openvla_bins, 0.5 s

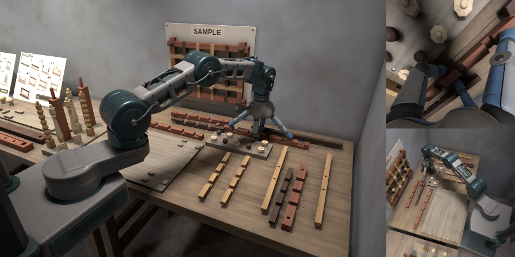R 274 18 1159, 8 83 56, 47 -52 71, 31, tips 0 -25 157, 124 0 138, 0 25 157, -124 0 138. Base. Camera 1410, -3 -87 -48

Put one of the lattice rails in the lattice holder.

128 128 128 128 128 128 10 128 135 127 128 128 128 128 120 127 128 128 128 128 128 128
